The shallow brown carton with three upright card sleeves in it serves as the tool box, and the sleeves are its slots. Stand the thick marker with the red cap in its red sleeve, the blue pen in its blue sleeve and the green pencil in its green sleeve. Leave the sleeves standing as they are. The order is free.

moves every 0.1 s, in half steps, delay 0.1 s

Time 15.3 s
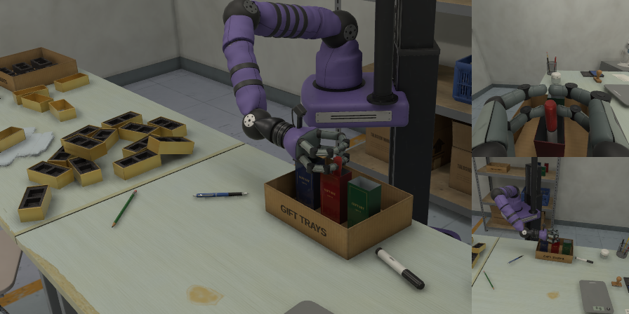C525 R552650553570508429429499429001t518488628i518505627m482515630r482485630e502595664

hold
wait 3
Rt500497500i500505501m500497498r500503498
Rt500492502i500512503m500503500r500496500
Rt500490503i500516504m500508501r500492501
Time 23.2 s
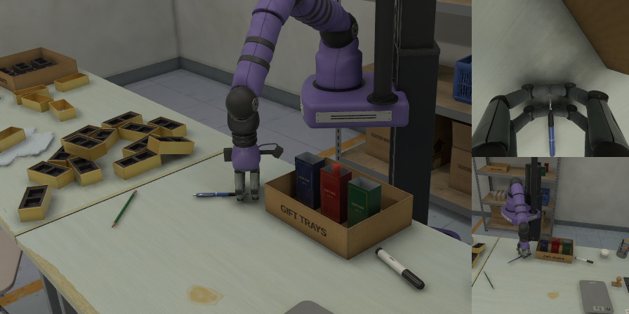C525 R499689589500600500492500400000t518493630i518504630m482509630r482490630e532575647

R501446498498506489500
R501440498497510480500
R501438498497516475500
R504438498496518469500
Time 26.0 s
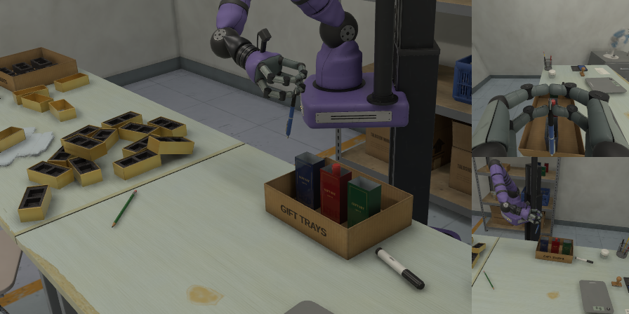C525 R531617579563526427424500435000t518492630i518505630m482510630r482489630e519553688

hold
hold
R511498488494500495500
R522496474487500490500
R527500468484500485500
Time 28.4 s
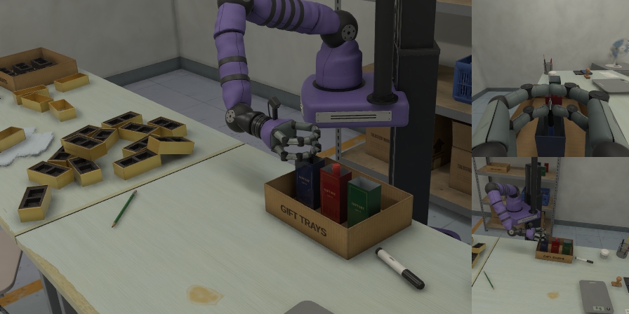C525 R538650571565503424424500435000t518491630i518505630m482510630r482489630e499587674

Rt500490501i500513501m500508501r500492501
Ri500512501m500508501
hold
Ri500503500r500498500
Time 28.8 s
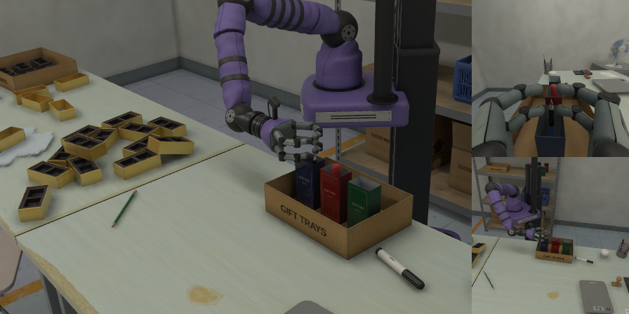C525 R538650571565503424424500435021t518482631i518518631m482518631r482482631e499587675

hold
hold
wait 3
R502476501
R496454502502502501500
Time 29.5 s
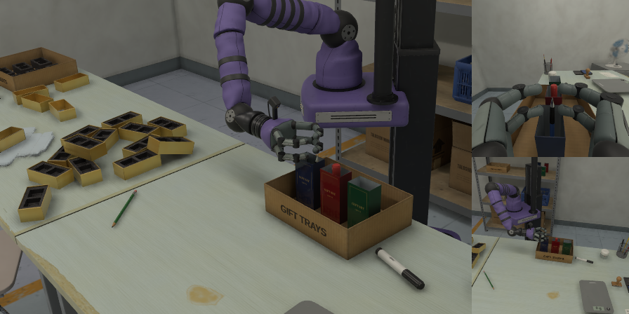C525 R538650571565503424424500435022t518481631i518519631m482519631r482481631e500585675

R472452507505506504500
R443460512508510506500
R419478517513516510500
R405496518517520513500
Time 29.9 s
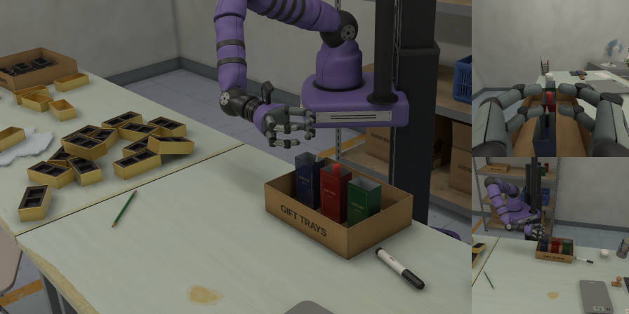C525 R529640573560509421421500439022t518481631i518519631m482519631r482481631e502575681

R403506519520522513500
R403512519520522513500
R403514519522522511500
R404518520522524511500e515480504
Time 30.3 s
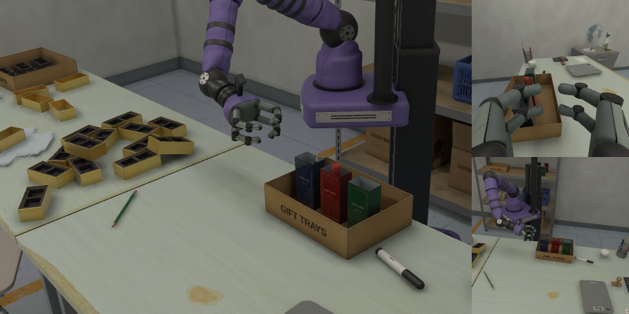C525 R507642577545527415412500453022t518481631i518519631m482519631r482481631e505568686

R405518518522524511500
R407520517524524508500
R404522517524524508500
R405526518522524507500
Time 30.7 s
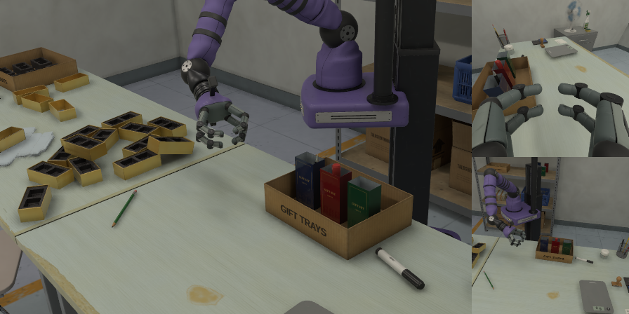C525 R485647581527545415405500470022t518481631i518519631m482519631r482481631e507566685

R407528517524522505500
R407528517524522505500
R407530517524524505500
R407532517525524504500
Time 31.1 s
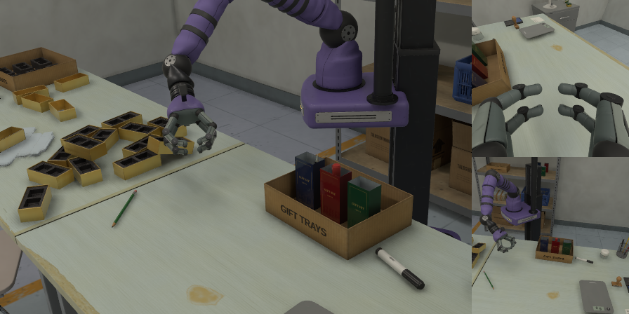C525 R463654585511560421401500487022t518481631i518519631m482519631r482481631e507570680

R411534515526524502500
R411538515524524501500
R411542515523524500500
R413546514524524498500
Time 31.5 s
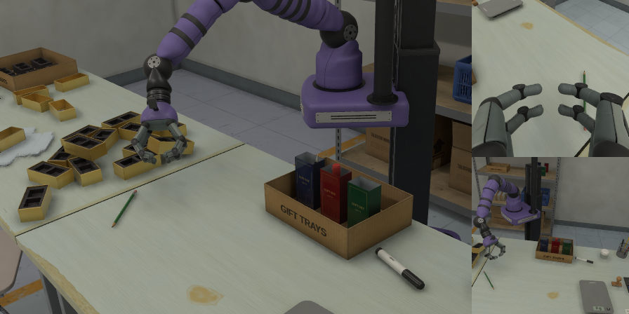C525 R442663589497574433400500505022t518481631i518519631m482519631r482481631e505580671

R426550511521520499500
R437554510516516499500
R457550507510510500500
R478538503
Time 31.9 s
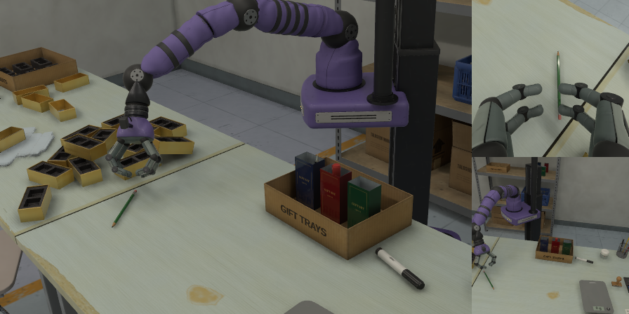C525 R426675593490583446402500518022t518481631i518519631m482519631r482481631e501598665

R492520501
hold
hold
hold
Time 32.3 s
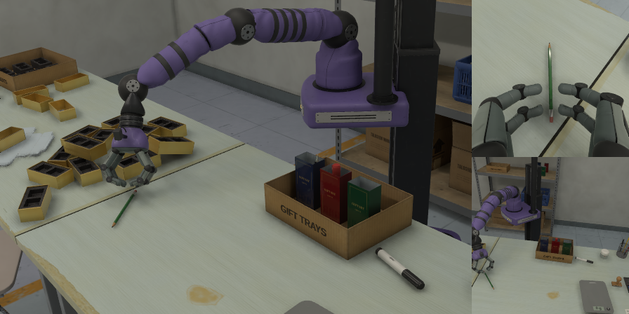C525 R424679593489584446402500519022t518481631i518519631m482519631r482481631e500601665

R500512497500502500500t500501500i500499500m500499500r500501500
R499524494
R501530496
R501526498
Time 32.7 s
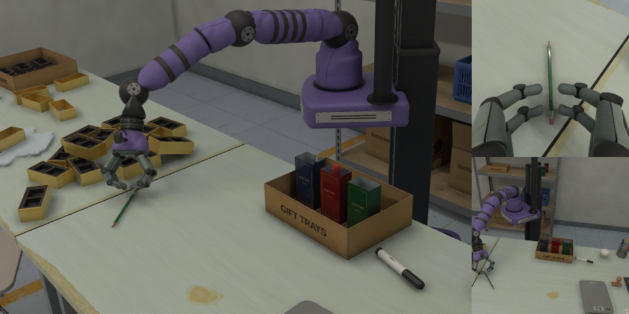C525 R424682592489584447402500520021t518482631i518518631m482518631r482482631e500604664

R500522500500502500500
R498516499
R500508500
hold
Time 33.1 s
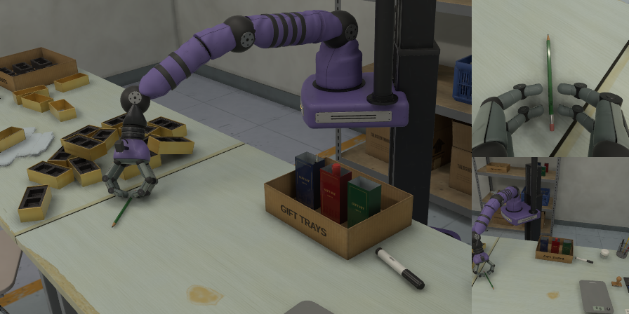C525 R424686592488584447402500521020t518482631i518518631m482518630r482482630e499606664

hold
R502504501t500505499i500495500m500495500r500505500
R502502501
Rt500504500i500495500
Rt500503500i500495500m500496500r500504500
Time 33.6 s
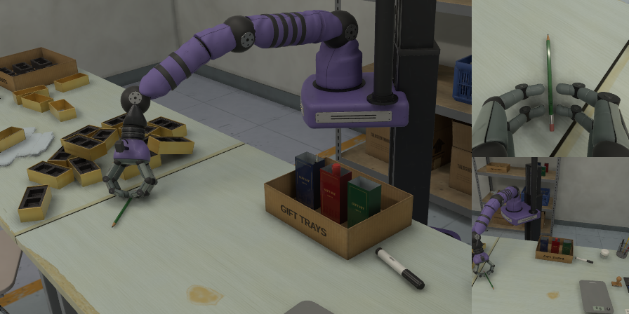C525 R424686592488584447402500521012t518486630i518514631m482514630r482486630e499606664

Ri500495500m500496501r500504501
Rt500503500i500495500m500496501r500504501
Rt500504500i500495500m500496501r500504501
Rt500504500i500495500m500495500r500505500
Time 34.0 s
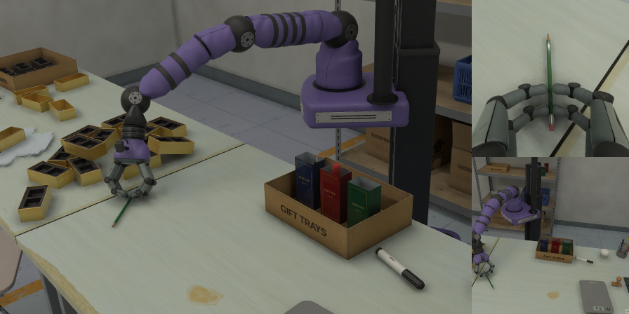C525 R424686592489584447402500521004t518490631i518509631m482510630r482490630e499606664

Rt500504500i500496500m500501500r500501500
Rt500504500m500500499r500500499
Rt500500499i500497498m500496498r500504498
Rt500500498m500495498r500504498
R502502501500498500500
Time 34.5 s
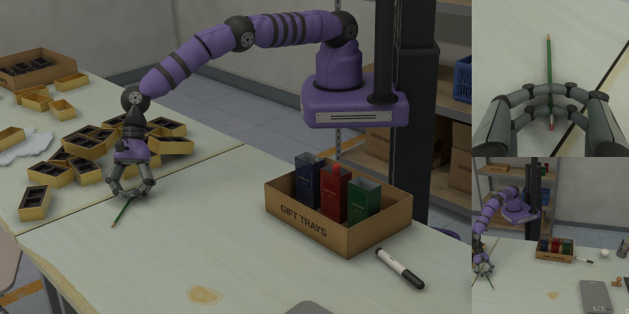C525 R424686592489584447402500521000t518492631i518506631m482509630r482491631e499606664

R508502506500494500500i500497498
R516502512500488500500
R525502517500482500500e501478506
R531502521500478500500
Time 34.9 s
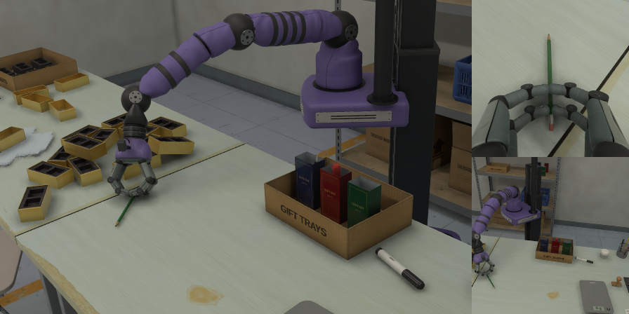C525 R426686594492584446401500514000t518492630i518505630m482509631r482491631e499602665

R536502525500476500500
R539502528498472499500
R543502530498470499500
R541502532501470498500
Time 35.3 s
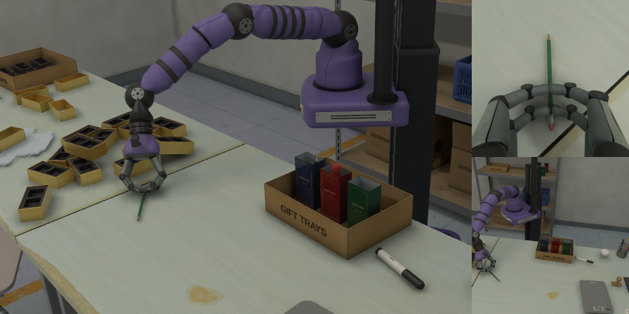C525 R435686599502584445400499495000t518492630i518505630m482509631r482491631e499596669

R543502530501470498500
R540502530500472500500
R540502530500472500500
R538502529501472498500
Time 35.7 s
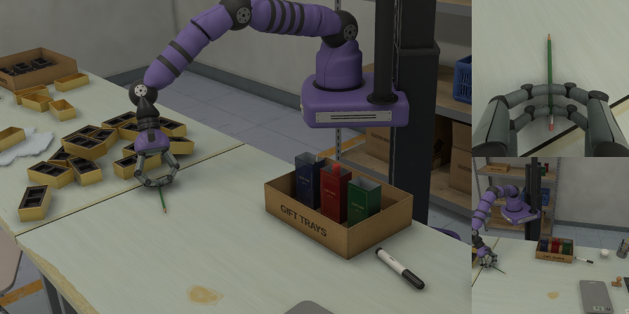C525 R444686606514584447404499473000t518492630i518505630m482509631r482491630e498591673

R533502525500476497500
R530502523498478499500
R525502517500482500500
R519502512501488498500
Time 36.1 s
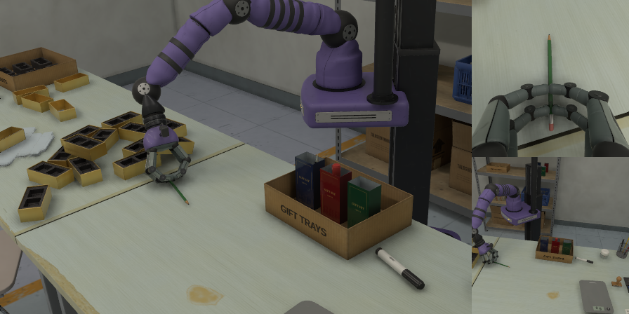C525 R451686611523584450410499457000t518492630i518505630m482509631r482491630e498588675

R510502507
hold
hold
hold
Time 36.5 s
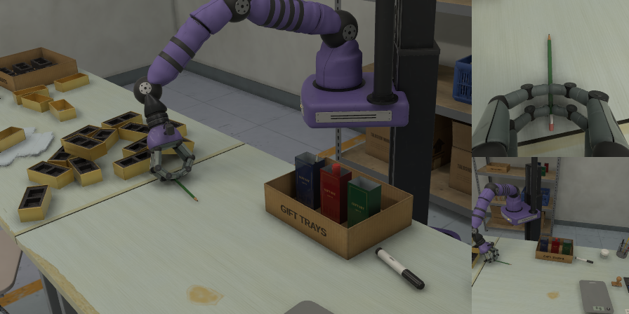C525 R453686613525584452412500453000t518492630i518505630m482509631r482491631e498588675

R500500500500500500500
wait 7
Rm500496498
Rt500498500i500502499m500499499r500500499
R500502500t500493501i500509500m500505500r500495500
Rt500491502i500512501m500508500r500491500
Rt500493501i500511501m500509501r500491501
Rt500496500m500508501r500492501
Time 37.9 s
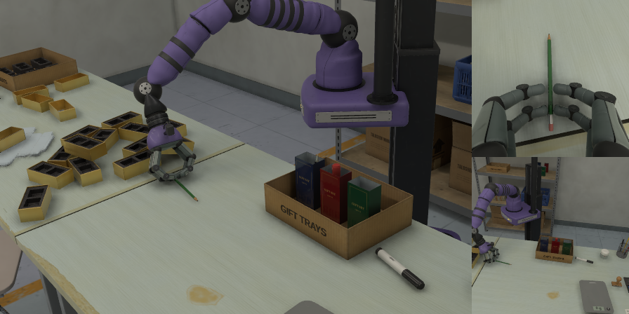C525 R453686613525584452412500453016t518483631i518515631m482515630r482485630e498588675

Rm500507501r500494501
Ri500501500r500495501
hold
hold
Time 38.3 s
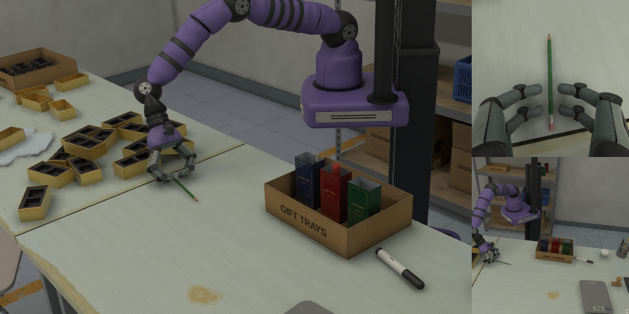C525 R453686613525584452412500453021t518482631i518518631m482520630r482480630e498588675

hold
R504480498502500501500m500501501r500499501
R505456494506500502500
R513444477516500509500m500498500r500502500
R520448460525498514500m500497500r500503500
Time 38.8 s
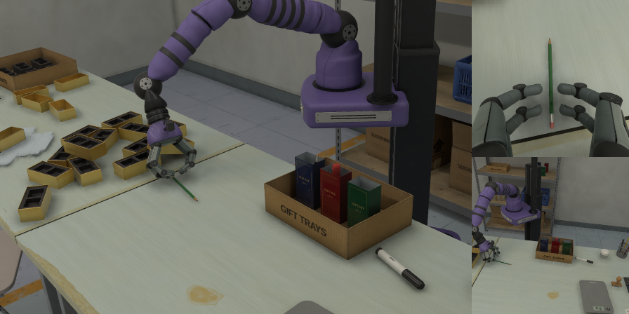C525 R453680612524586455412500453021t518482631i518518631m482521631r482479631e503582672

R531458443529498515500
R535472434532500517500
R540486428532500517500
R541502430531500519500
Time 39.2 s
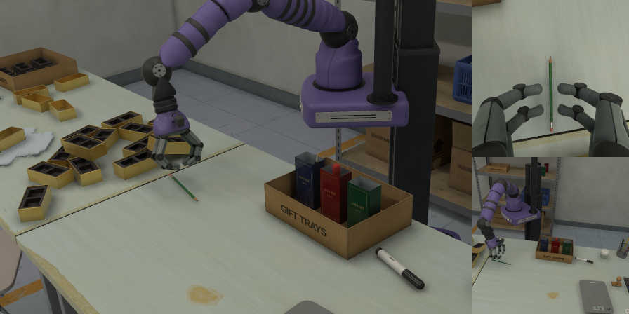C525 R460672599513596476412500453021t518482631i518518631m482518631r482482631e516581656

R537520442529500517500
R531532453525500514500
R516538469518500509500
R505536481511500506500
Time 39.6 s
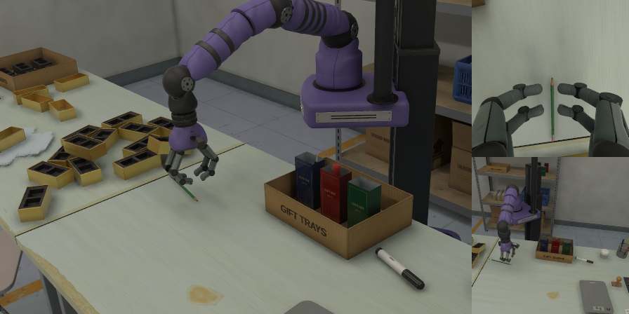C525 R467678588502600496412500453021t518482631i518518631m482518631r482482631e524592644

R500522493505500504500
R500506497
R500500500
hold
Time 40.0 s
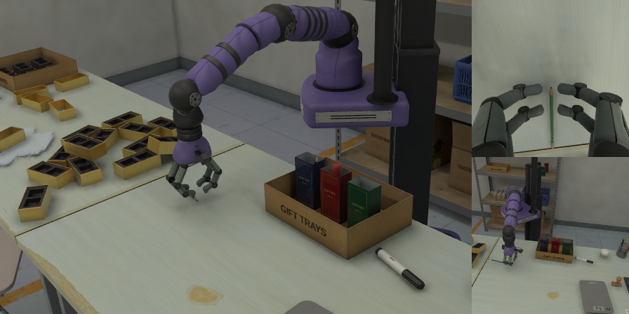C525 R467682586500600500412500453021t518482631i518518631m482518631r482482631e524595642

R500500500
R498510503500502500500
R496522505500504500500
R496528505
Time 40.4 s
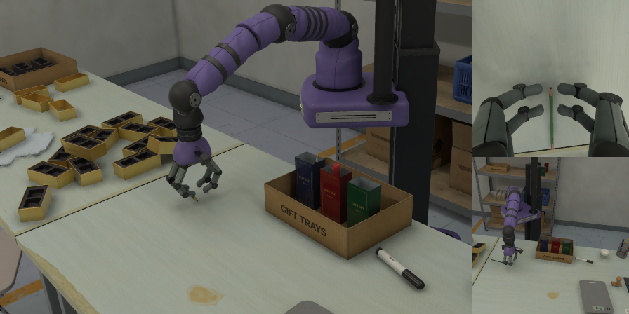C525 R467683587500600500411500454021t518482631i518518631m482518631r482482631e523597642

R499530502
R500524500
R500516500
hold
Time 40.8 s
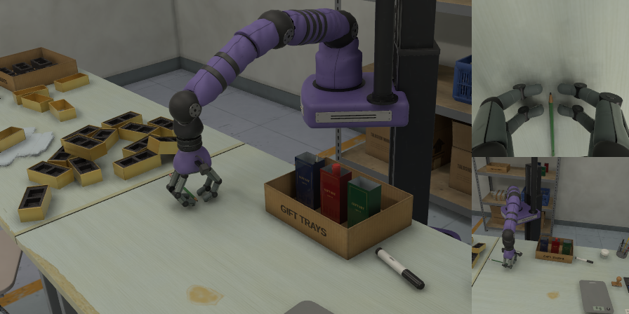C525 R466689587500600500411500454021t518482631i518518631m482518631r482482631e523599642

hold
Rt500502500i500497500m500497500r500503500
Rt500504500i500495500m500495500r500505500
Rt500504500i500495500m500495500r500505500
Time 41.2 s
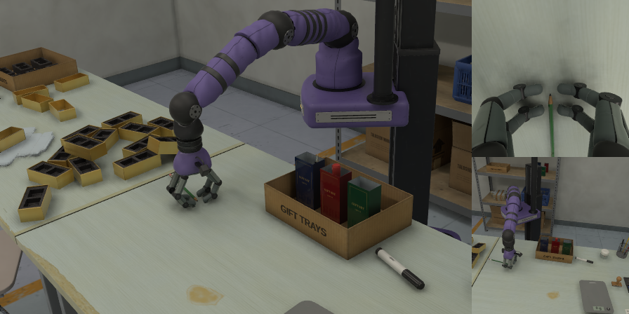C525 R466689587500600500411500454016t518484631i518516631m482516631r482484631e523599642

Rt500504500i500495500m500495500r500505500
Rt500503500i500495500m500495500r500505500
Rt500503500i500495500m500495500r500505500
Rt500503500i500495500m500495500r500505500
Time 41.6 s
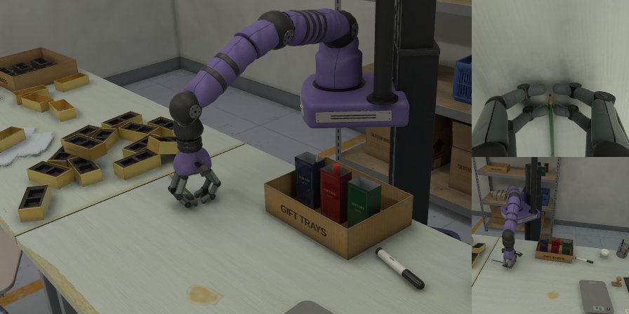C525 R466689587500600500411500454006t518488630i518510630m482510631r482490630e523599642

Rt500504500i500495500m500499500r500500501
Rt500504500i500496500m500501500
Rt500504500i500497500r500499500
Rt500504500
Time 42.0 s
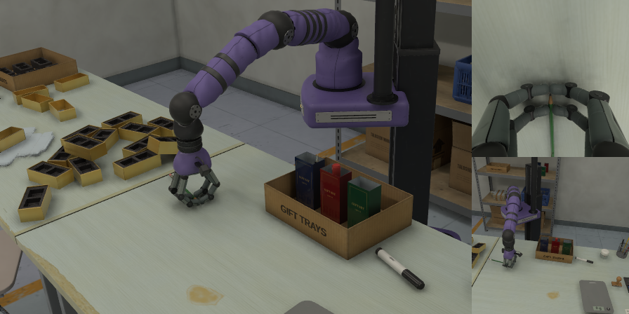C525 R466689587500600500411500454000t518492631i518506631m482510631r482490631e523599642

Rt500501499i500497498m500496498r500503498
Rt500502498i500495497m500494497r500506497
Rm500494497
Ri500494497r500506497
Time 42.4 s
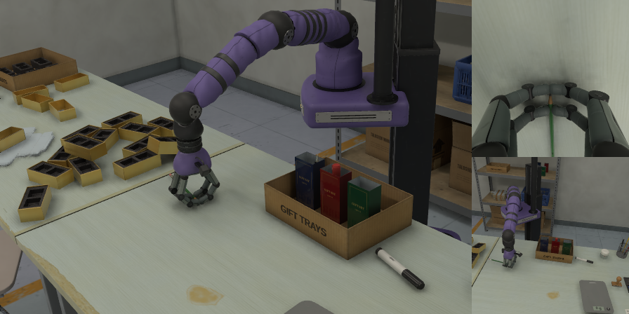C525 R466689587500600500411500454000t518493630i518505630m482509630r482491630e523599642

hold
R500502500
Rr500506498
hold
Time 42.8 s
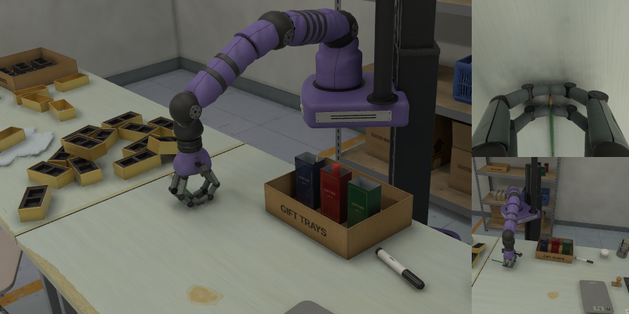C525 R466689587500600500411500454000t518493630i518505630m482509630r482491630e523600642

R500500500
R502486501
R504466501498500499500
R510444497494500498500t500503498m500494497r500506497
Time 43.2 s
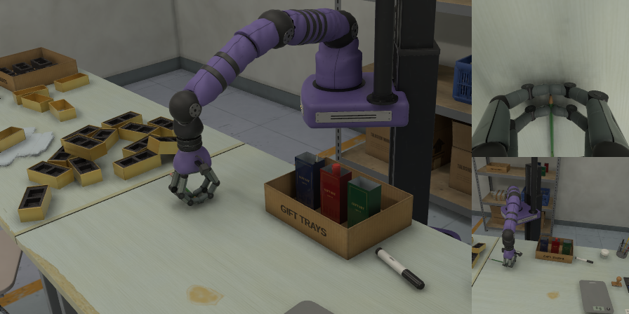C525 R467686587500600500411500454000t518493630i518504630m482509630r482492630e523597642

R515430497491498496500t500504498i500494497m500493497
R525418494484492491500i500493496m500492496r500507496
R533412487478488486500t500505497i500492495m500491495r500508495e510430530
R537412481474488485500
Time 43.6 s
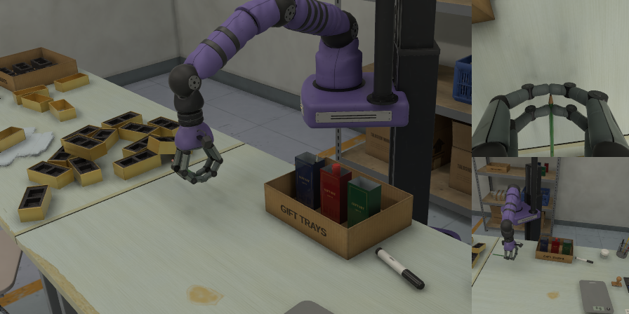C525 R472669585507599488414500450000t518493630i518504630m482509631r482492630e525582647

R544416476475488483500t500503498i500495497m500494497r500506497
R548418474476488482500t500500499i500498499m500497498r500503498
R552422472473488482500i500499499
R557426471475488481500
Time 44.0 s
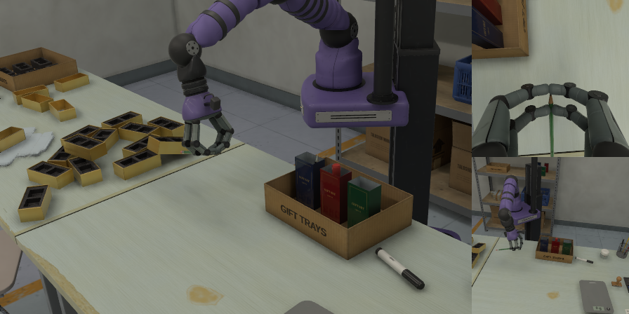C525 R483650578521593470419499442000t518492630i518505630m482509631r482492630e526570655

R562428472476486479500
R564434469476486479500
R565438467476488479500
R568440467476488479500
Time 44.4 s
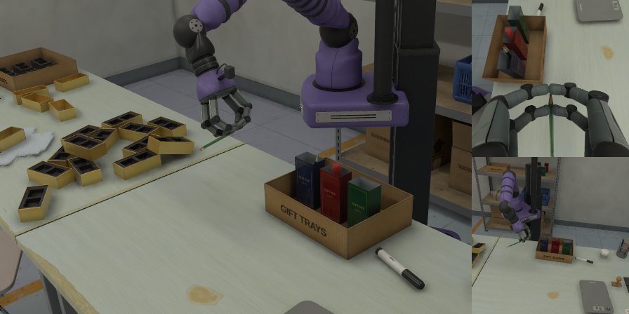C525 R498635571538581456425500434000t518492630i518505630m482509630r482492630e526565660

R570444465477488477500
R574448463477488477500i500498499
R575452461477486477500
R578454461478486476500e503506492
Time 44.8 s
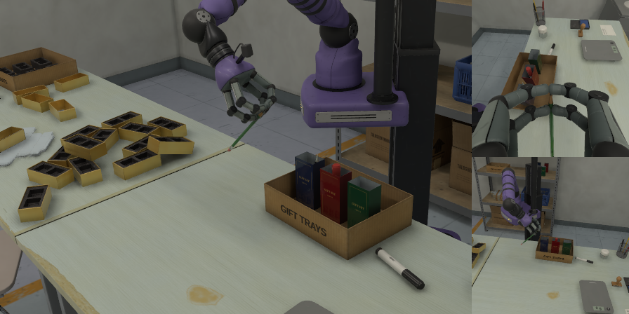C525 R515623562555565448432500427000t518492630i518505630m482509630r482492630e527563661

R579460459479488474500
R580466458479488474500
R580468458479488474500
R583474458481488475500
